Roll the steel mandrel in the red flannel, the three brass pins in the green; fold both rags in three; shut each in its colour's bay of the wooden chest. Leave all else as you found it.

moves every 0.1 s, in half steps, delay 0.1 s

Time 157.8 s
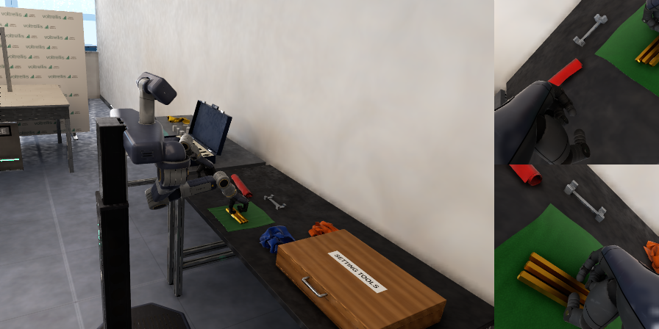C520 R507727695500600500587500550010t518529606i517565608m507544574r490541565l478540559e415692652 L462706745500600500405500470012t517472607i517434607m506456574r490460566l478461559e363673758

R496478486r500499501l501499501e493490507
R493474469
R488470460
R487470454
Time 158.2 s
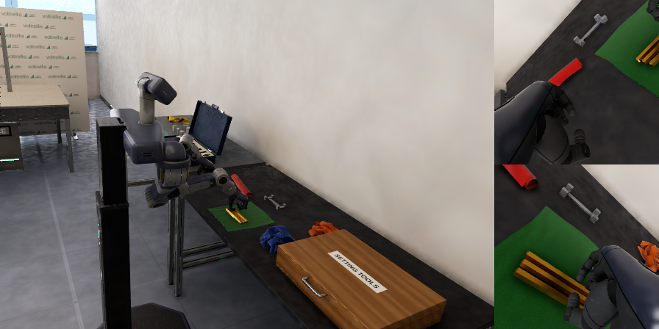C520 R506722691500600500587500550010t518529606i517565608m507544574r490540566l479539559e414691653 L462706745500600500405500470012t517472607i517434607m506456574r490460566l478461559e363673758

R489476464
hold
hold
hold
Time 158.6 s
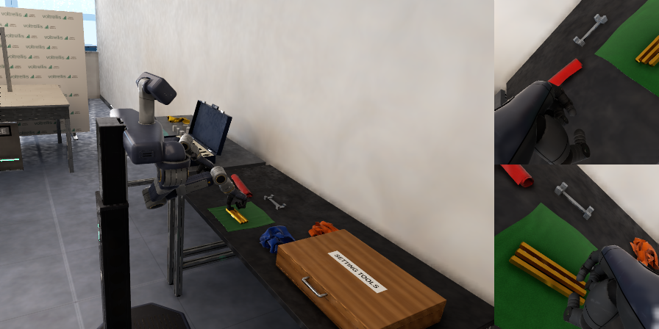C520 R504719686500600500587500550010t518529606i517565608m507544574r490540566l479539559e412691651 L462706745500600500405500470012t517472607i517434607m506456574r490460566l478461559e363673758

hold
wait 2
Rt500497505i499504506m499500504r500500501
Rt500487514i498516515m499501520r499499514l500499504
Rt500472517i499530516m497522542r498511539l500501526
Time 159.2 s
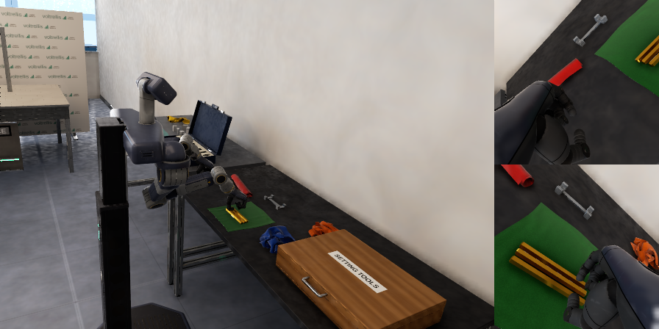C520 R504719686500600500587500550016t518526612i516570616m506543580r490539569l479539560e412691651 L462706745500600500405500470012t517472607i517434607m506456574r490460566l478461559e363673758

Rt500468513i502532509m497554546r496544554l497523546
Rt499473505i505522502m499554531r498564541l492558540
Rt498485499m500538510r499550518l492563518
Rt498492498i503505499m501519500l496539500
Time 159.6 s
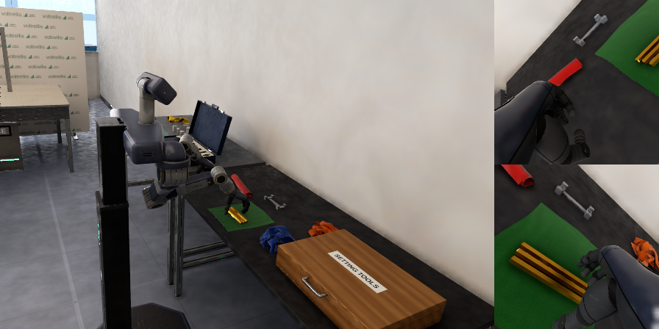C520 R504719686500600500587501550094t517491624i520603625m504597626r487595624l472587609e412691651 L462706745500600500405500470012t517472607i517434607m506456574r490460566l478461559e363673758

Rr500512498l500515495
Rl500506497
Rl500505497
hold
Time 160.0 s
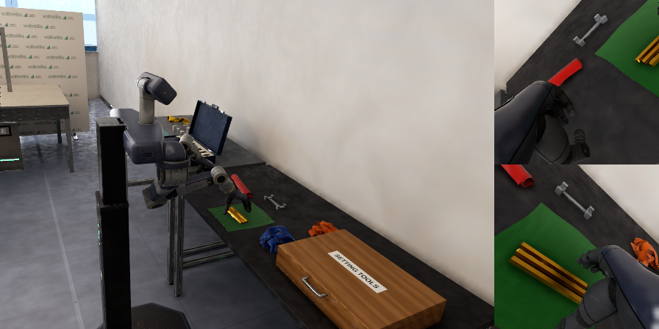C520 R504719686500600500587500550096t516488623i521606624m504606625r487607622l472603603e412691651 L462706745500600500405500470012t517472607i517434607m506456574r490460566l478461559e363673758

Lt500502504i499496506m500500504r500500501
Lt501513513i499485515m499499519r500503512l501502505
Lt501524517i501470517m498478542r498488541l501500526
Lt501533513i504466510m498445546r497454554l497476546
Lt498527505m499446531r497438542l492441540
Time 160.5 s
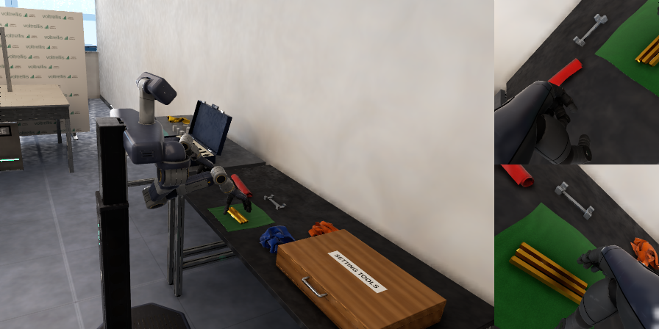C520 R504719686500600500587500550096t516488623i521606624m504606625r487607622l472602603e412691651 L462706745500600500405500470044t518489622i517411625m505448606r489459593l480464575e363673758

Lt497516499i503491499m500462510r499449517l492437518
Lt497508498i501498500m500481500r500471500l496461499
Lr500488498l500485494
Lr500493499l500493496
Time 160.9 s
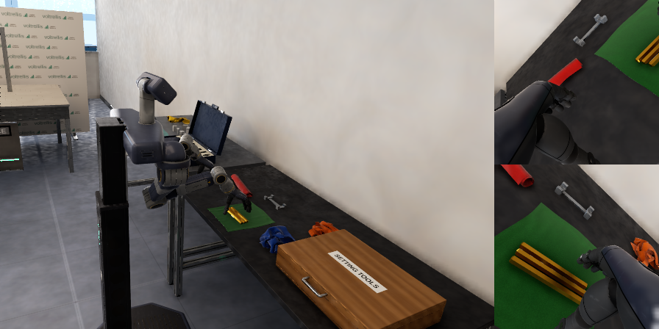C520 R504719686500600500587500550096t516488623i521606624m504606625r487607622l472602603e412691651 L462706745500600500405500470096t516511623i521395625m504397626r487398622l472401605e363673758

Ll500495497
R498498496t500504501i500492501m500496500r500496500l500496502 Lt500496502i501504501m500504500r500505500l500503502
R500498492t499512501i500484501m500488500r500488500l500489505 L502500491t500488502i501512501m500512500r500512500l500510505
R499498486500498500500t499513501i500485501m500488500r500488500l500489505 L505502483t500488501l500510505
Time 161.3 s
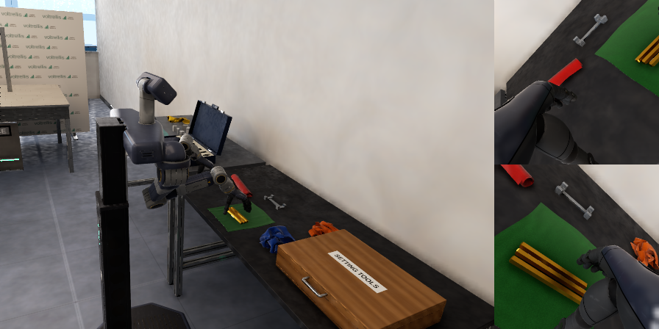C520 R504718685500600500587500550093t515492624i521597625m504601625r487602622l473596606e412691651 L462706745500600500405500470094t515509624i521402627m504398626r487399622l472401605e363673758

R499498480500496500500t500513500i500488500m500488500r500488500l500488503 L508504475t500488501m500511500r500511500l500509504
R499496477500496500500t500512500i500488500m500488500r500488500l500487501 L510506471i500507499m500511500r500512500l501511502
R497496476500496500500t500513500i500488500m500488500r500488500l500489500 L509508468t500496499i500509500m500512500r500512500l500512501
R497498476500494500500t500514500i500488500m500488500r500488500l500490499 L510508471t500498498i500510500m500512500r500512500l500512500
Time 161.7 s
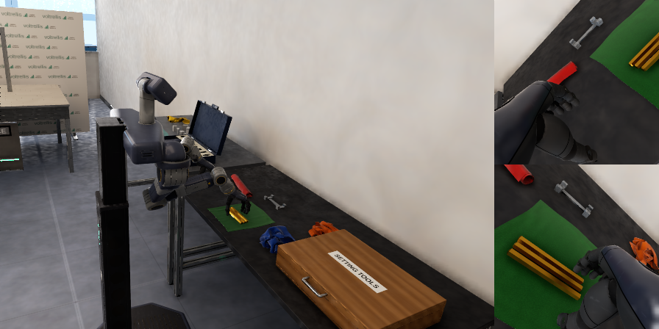C520 R504718681500600500585500553060t515508624i521581625m504585625r487586622l473579610e412693650 L464708739500600500405500470068t515496625i521413626m504413626r487414622l473416610e368675759

R496498478500494500500t500512500i500488500m500488500r500488500l500491500 L511508470501502499500t500493499i500510500m500512500r500512500l500510500
R499498477500496500500t500510500i500495500m500488500r500488500l500496500 L511508470t500490500i500511500m500512500r500512500l500509500
R499498477500496500500t500509500i500495500m500493500r500493500l500497500 L510508471t500489500i500512500m500511500r500507500l500505500
R497498479500494500500t500502500i500497500m500495500r500495500 L511510470t500489500i500507500m500506500r500506500l500504500
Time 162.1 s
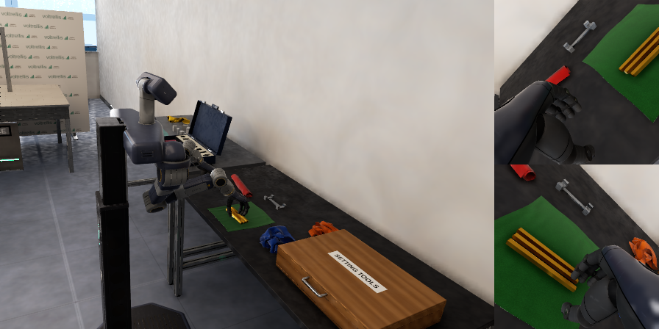C520 R504718677500600499583500556035t515522624i521571625m504572625r487572622l473572609e413695648 L467710733500600500404500471045t515487625i521426626m504428626r487428622l472428609e373678759

R496498480501494499500t500503500m500497500r500497500 L511510470t500489500i500505500m500504500
R496498480m500498500 L510510471t499500500i500503500l500501500
R496498480500496500500t500507498i500497499m500498499e500500500 L508510470t500496499i500505499m500502499e527508503
R498500482500494500500t500501500i500499500m500499500 L510512471t500497500i500501500m500500499
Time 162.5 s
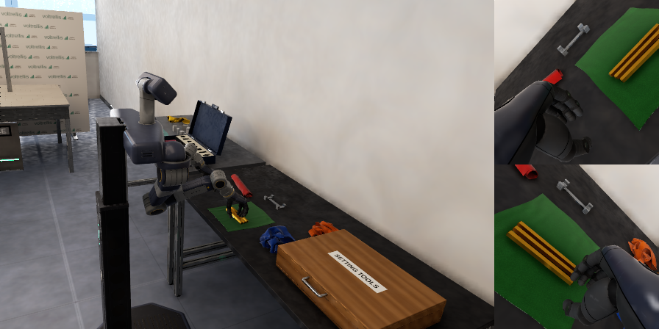C520 R503717673500600500581500559028t515525624i521568625m504569625r487569622l473571609e413696646 L469713727500600500404500471034t515481625i521432626m504432626r487431622l472429609e378681759

R496500483500494500500i500501500 L510512471500502500500t500495499i500501499m500501499
R496500483500496500500t500498501 L510512471t500493499i500502499m500501500
R496500483500496500500i500501500 L510510471t500497500i500499500m500500501
R496498483500496500500 L510510471t500498500i499500500m500499500
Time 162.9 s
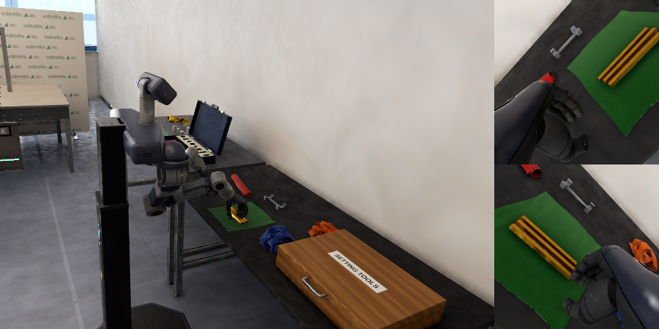C520 R502718669501600500578500562029t515525624i521569625m504568625r487569622l473571609e414697645 L472716721500600500404500472025t515474624i521434625m504433625r487431622l472429609e384684758

R496500486500496500500 L510512471t500501501i500498501
R496506486 L510514471m500499500
R496510486 L510514474
R495510488 L510514474
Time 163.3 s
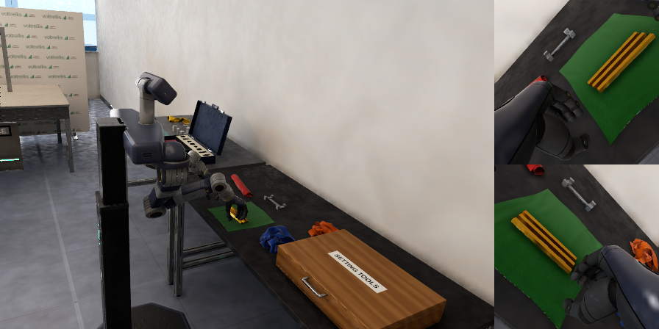C520 R502719667501600500577500564028t515525624i521569625m504568625r487569622l473571609e413698643 L474719716500600500404500472028t515475625i521432626m504431625r487431622l472429609e389687756

R495514488500498500500 L508514473
R495514488 L508516473
R495512490 L507512477
R497510495 L506508484
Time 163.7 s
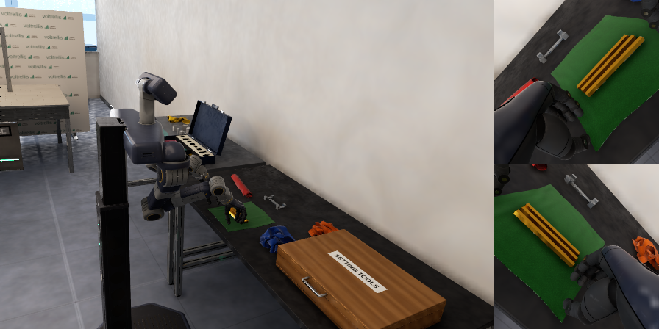C520 R501722665501600500577500564028t515525624i521569625m504568625r487569622l473571609e412700640 L476722711500600500404500472028t515475625i521432626m504431625r487431622l472429609e394691754

L502504491
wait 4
R498500496
hold
R499500499
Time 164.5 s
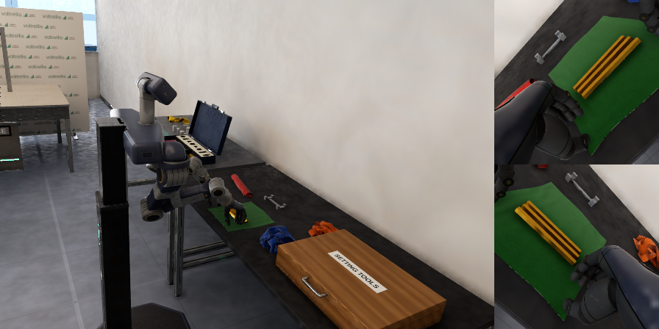C520 R501723665501600500577500564028t515525624i521569625m504568625r487569622l473571609e411700639 L477723710500600500404500472028t515475625i521432626m504431625r487431622l472429609e394691754

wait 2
R500510497 L500510497e500496503
R500520497 L500520497
R499524499 L499522499
R499522499 L497520497
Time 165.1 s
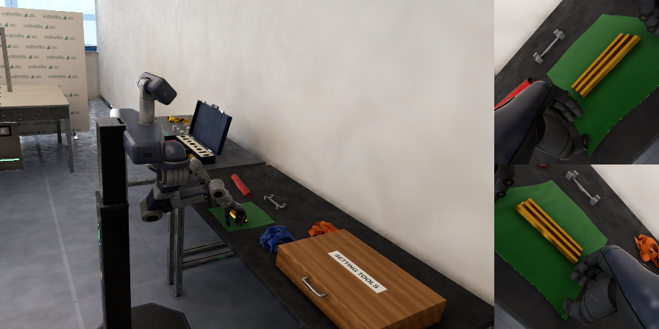C520 R501726665500600500577500564028t515525624i521569625m504568625r487569622l473571609e410700638 L477726710500600500404500472028t515475625i521432626m504431625r487431622l472429609e393691754

R498512496 L497512497
hold
hold
hold
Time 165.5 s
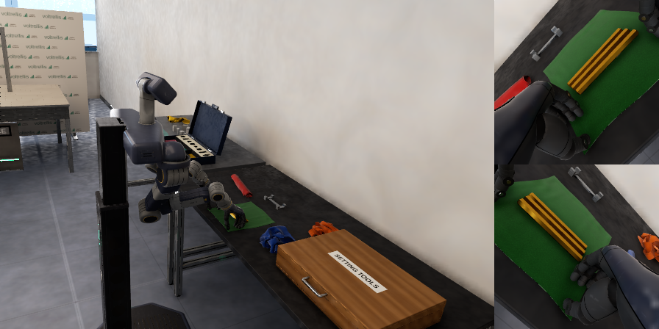C520 R501728665501600500577500564028t515525624i521569625m504568625r487569622l473571609e410700637 L476728710500600500404500472028t515475625i521432626m504431625r487431622l472429609e392691754

R499500499 L499500499
R499504499 L499502499
R499506499
R499506499
L501502499
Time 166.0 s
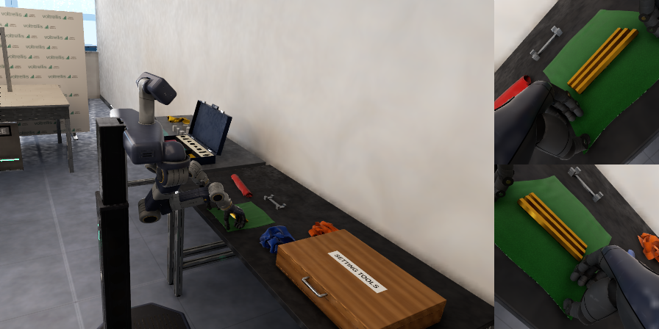C520 R501728665501600500577500564028t515525624i521569625m504568625r487569622l473571609e410700637 L476728710500600500404500472028t515475625i521432626m504431625r487431622l472429609e392691753

hold
Li500499500
L499502499
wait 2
Rt501504500i500496500m500496500r500495500l500496500 Lt500495500i500505500m500504500r500505500l500504500
R501504499t501505500m500495500l500495500 L501504499i500506500m500505500l500505500
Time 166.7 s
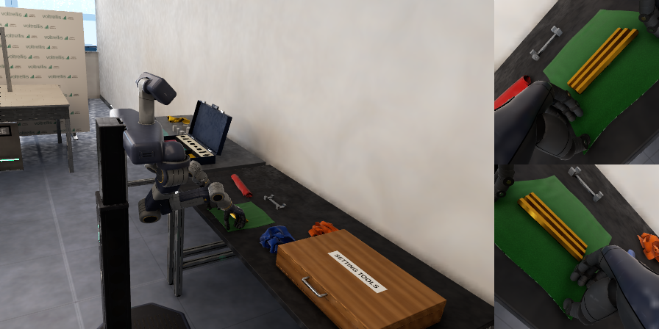C520 R501728665501600500577500564028t515525624i521568625m504568625r487569622l473571609e410700637 L476728710500600500404500472028t515475625i521432626m504431625r487431622l472429609e392691753

R503504500i500495500m500495500r500495500l500495500 L503504500t500494500i500506500r500506500l500505500
R504504501t500504500i500495500m500495500r500495500l500495500 L504502501t500495500i500506500m500505500r500506500l500506500
R506504500t500504500i500495500m500495500r500495500l500495500 L504504501t500495500i500507500m500505500r500506500l500506500
R506504500t500504500i500495500m500495500r500495500l500495500 L504504501t500495500i500507500m500505500r500506500l500506500
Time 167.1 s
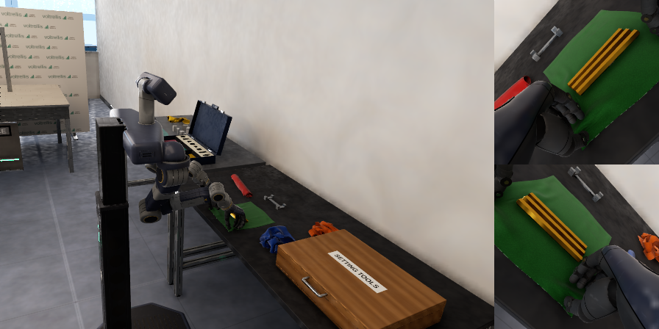C520 R501728665500600500577500564018t515529624i521563625m504562625r487562622l472565609e411701637 L477728710500600500404500472016t515469625i521439626m504437625r487438622l472436609e393691753

R504504501t500504500i500495500m500495500r500494500l500495500 L504504501t500495500i500507500m500505500r500506500l501506500
R504504501t500504500i500495500m500495500r500494500l500495500 L504504501t500495500i500508499m500505500r500506500l501506500
R506504500t500504500i500495500m500495500r500494500l500495500 L503504500t500494500i499508499m500505500r500506500l500506500
R506504500t500505500i500495500m500494500r500494500l500495500 L503504500t500494500i499508498m500505500r500506500l500506500
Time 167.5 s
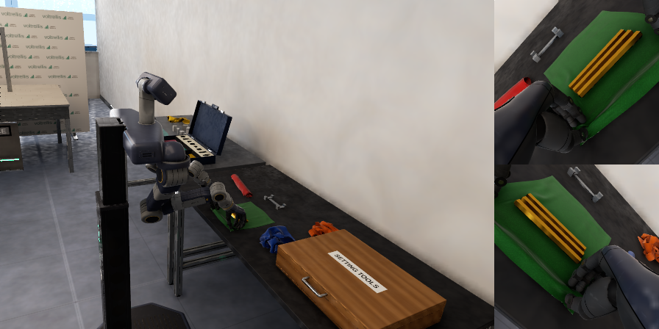C520 R502728666501600500577500564008t515534624i521557626m504556626r487555622l472559609e412701638 L479728711501600500404501472004t515464625i522446626m504444625r487446622l473444610e394691753

Rt500505500i500495500m500494500r500494500l500495500 L501504501t500494500m500505500r500506500l500506500
R501504499t500505500i500494500m500494500r500494500l500495500 L501502501t500493500m500505500
R501506499t500505500i500494499m500494499l500495500 Lt500492499i500503499m500506500
Rt500507499i500494498l501496500 Lt500494499i500501500m500501500
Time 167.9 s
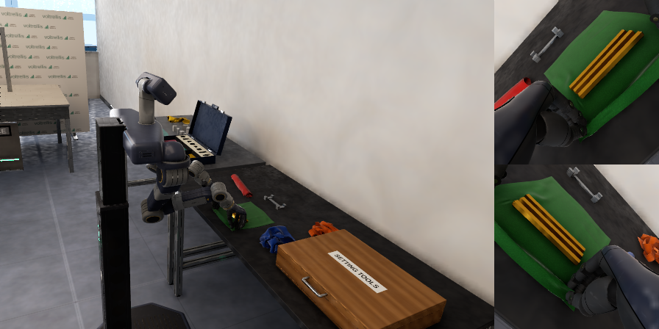C520 R503728666501600500577499564000t515537625i521552626m504551626r487548622l472552609e413701638 L479728711500600500404500472000t515460626i521451625m504449626r487452622l472450610e394691753

Rt500510497i500494498m500496498 Lt501481494i499509497m500506498
R501506496t502523491i499487495m500493496 Lt503469487i498516493m500509495l500501500
Rt504533484i498481491m501490494 Lt504462482i498520491m501512494
Rt504535483i497480491 Lt505463482
